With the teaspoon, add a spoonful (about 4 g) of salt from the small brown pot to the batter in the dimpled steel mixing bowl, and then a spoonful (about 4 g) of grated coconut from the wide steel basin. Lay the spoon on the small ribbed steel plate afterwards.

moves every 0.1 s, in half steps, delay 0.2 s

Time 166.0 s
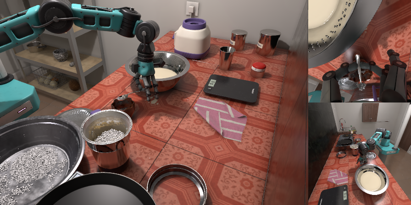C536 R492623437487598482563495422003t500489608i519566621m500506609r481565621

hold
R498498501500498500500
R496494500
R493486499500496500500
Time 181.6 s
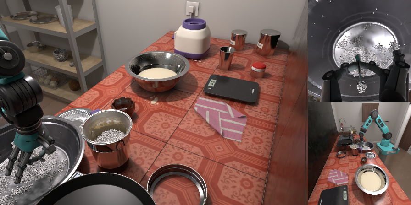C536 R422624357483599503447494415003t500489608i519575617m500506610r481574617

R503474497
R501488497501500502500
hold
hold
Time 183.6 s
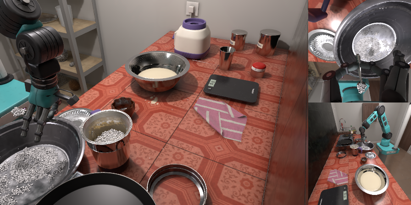C536 R430603375478597498479493402003t500489608i519575617m500506610r481574617

R521490571498462501500
R519490572497462499500
R515492574499464498500
R515492572500464500500
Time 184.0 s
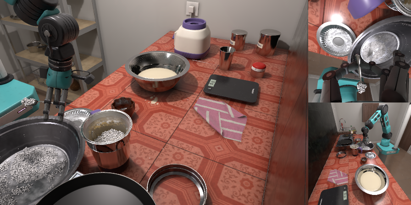C536 R435601390478597491507492401003t500489608i519575617m500506610r481574617

R513492573500464500500
R515492574500464500500
R517494573499462498500
R520498574499462498500
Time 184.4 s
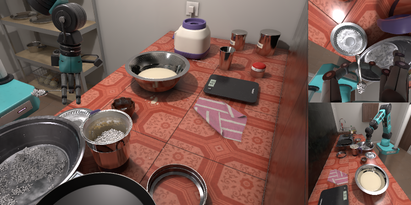C536 R438599406482597485533492406003t500489608i519575617m500506610r481574617

R524500574498464501500
R526502574498464501500
R531504574499462498500
R531504574499462498500
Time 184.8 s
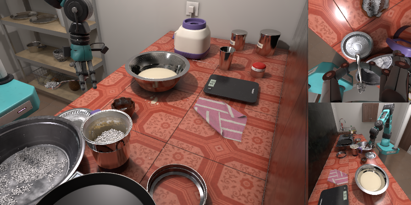C536 R443599422487597480558491419003t500489608i519575617m500506610r481574617

R530504572499464498500
R527506571499464498500
R527506569499462498500
R526506567500462500500
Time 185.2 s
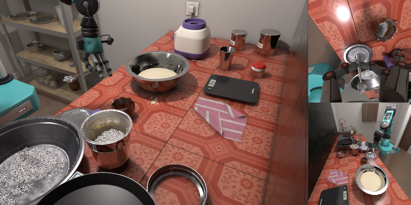C536 R449600438495597476578489438003t500489608i519575617m500506610r481574617

R525504565500464500500
R524504564499464498500
R522504562501462497500
R523506560501462497500
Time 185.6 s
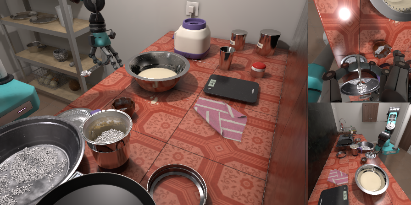C536 R455601452502597475592489462003t500489608i519575617m500506610r481574617

R526506556499464498500
R527508554499464498500
R530508552499464498500
R535508548499466498500
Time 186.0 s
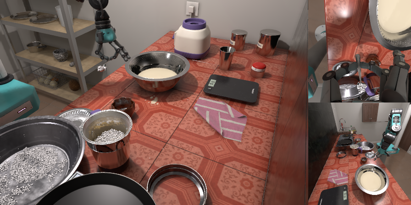C536 R460602465509597477599488489003t500489608i519575617m500506610r481574617

R538510545502468499500
R542512543502466499500m500493495
R543512541501466497500
R543512541499466498500
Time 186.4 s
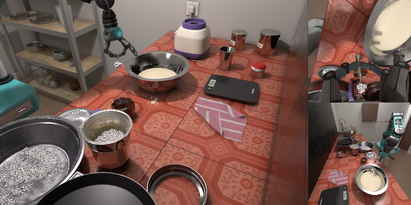C536 R468604475515597481598487514003t500489608i519575617m500506610r481574617

R544510538499466498500
R543510536501468497500
R544510534501468497500
R544512534501466497500
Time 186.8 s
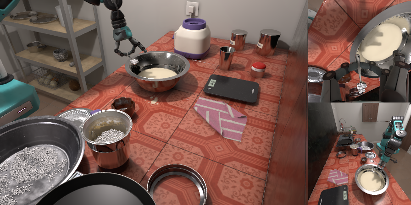C536 R478607484521597485591486538003t500489608i519575617m500506610r481574617

R543512530501468497500
R540510524502472499500
R534508520500476500500
R527506517499482498500
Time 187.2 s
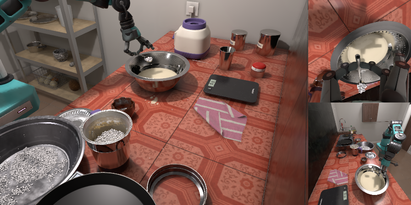C536 R487609491525596491580485559003t500489608i519575617m500506610r481574617

R518504512499488498500
R509502507502492499500
R505500502
R502500499500500500500
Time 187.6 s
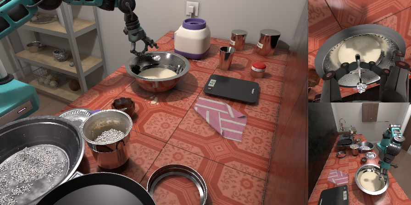C536 R492611494526596494572485568003t500489608i519575617m500506610r481574617

hold
hold
hold
hold
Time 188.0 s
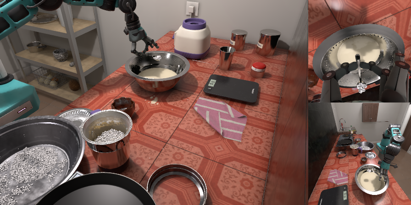C536 R492611494526596495571485568003t500489608i519575617m500506610r481574617

R500502500502500499500
R503506501504500500500
R506514500510500502500
R510522498514500503500
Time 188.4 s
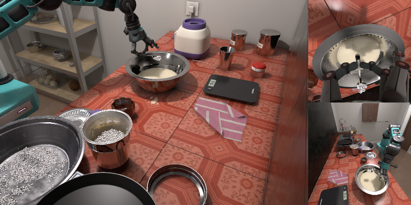C536 R492611494526596496571484568003t500489608i519575617m500506610r481574617

R513528499519502505500
R515532500524502505500
R518532497526502504500
R517528495528502504500
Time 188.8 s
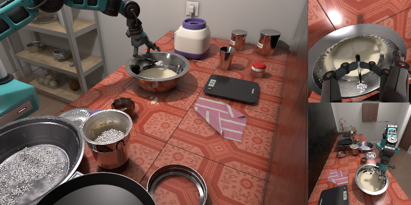C536 R495616495523597507572478565003t500489608i519575617m500506610r481574617

R517522495529504503500
R517516495529504501500
R514510496529504501500
R511504495526506500500
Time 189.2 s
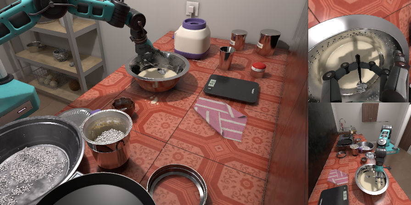C536 R498622494521594526575467558003t500489608i519575617m500506610r481574617

R507498497522506500500
R506492498520504500500
R505490496518504501500
R505488496517506499500
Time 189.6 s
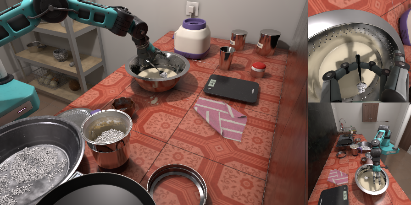C536 R500622494523588541577458548003t500489608i519575617m500506610r481574617

R504488498517506499500
R503490497517506499500
R503490497517506499500
R503488497518508501500
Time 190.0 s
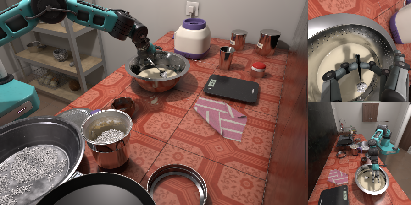C536 R502620493525582551579452539003t500489608i519575617m500506610r481574617

R505490496518508501500
R503490497517508499500
R504490494517508499500
R505488496517508499500
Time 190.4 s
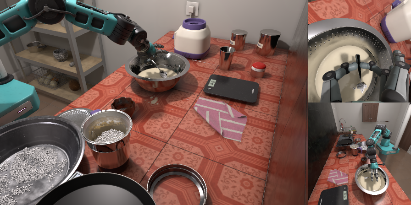C536 R502617493527575560581448528003t500489608i519575617m500506610r481574617

R505490496515508500500
R505490496515508500500
R504492494517510499500
R503494497516510498500
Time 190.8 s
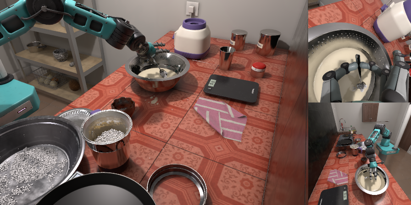C536 R503615492532567567582445517003t500489608i519575617m500506610r481574617

R503494497516512496500
R503494497517516493500
R504494498517518489500
R502496499516520487500
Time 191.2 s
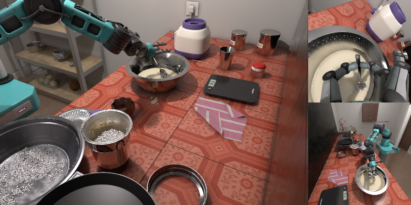C536 R504613491539558571581442503003t500489608i519575617m500506610r481574617

R502496499515522485500
R502496499517522484500
R503496501515522485500
R502498499513522484500
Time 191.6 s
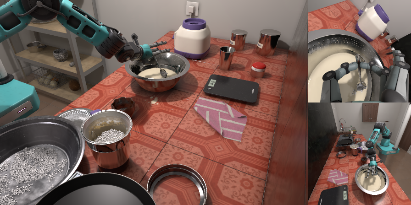C536 R505612491555545570574435483003t500489608i519575617m500506610r481574617

R500496500511518485500
R500498500508514488500
R500498500506510493500
R500500500505506496500
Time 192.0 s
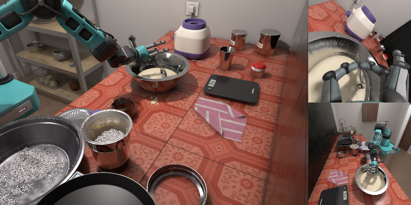C536 R506611491569531565563429467003t500489608i519575617m500506610r481574617

hold
hold
hold
hold
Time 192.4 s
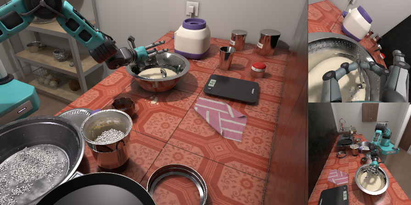C536 R506611491573528563559429463003t500489608i519575617m500506610r481574617

R500492500499502503500
R501480497500504506500
R500462496501508513500
R501446493499510518500
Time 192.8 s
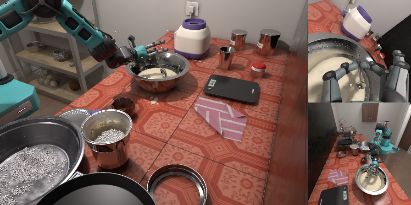C536 R506609491573529562560429462003t500489608i519575617m500506610r481574617

R501432493498512522500
R499428487500514526500
R487436479497518529500
R474452468493520531500
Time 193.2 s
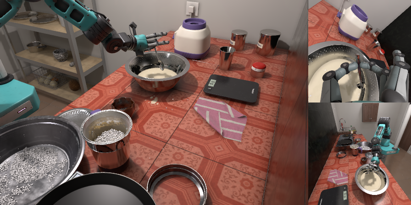C536 R506598489573539557566438457003t500489608i519575617m500506610r481574617

R456472457489522531500
R442488448487524531500
R433496443485524532500
R431502438484524535500
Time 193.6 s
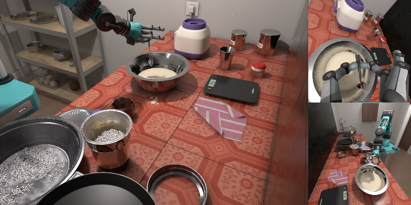C536 R499589481570557543571451450003t500489609i519575617m500506610r481574617

R430510436484522535500
R429516434483522533500
R430526431484520530500
R432534431484518528500
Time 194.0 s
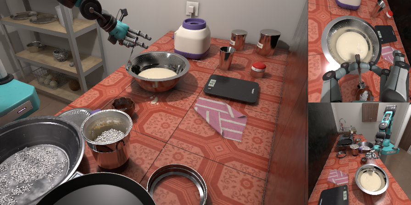C536 R484590467559577525572463442003t500489609i519575617m500506610r481574617

R434544430484518524500
R434548430486516523500
R433550426486516523500
R433550426486516523500
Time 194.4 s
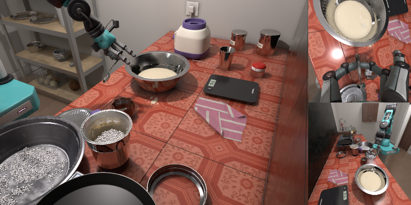C536 R469598452545589508570470435003t500489609i519575617m500506610r481574617

R433550426486514523500
R433552428486514523500
R440552434488514522500
R450554447488510522500
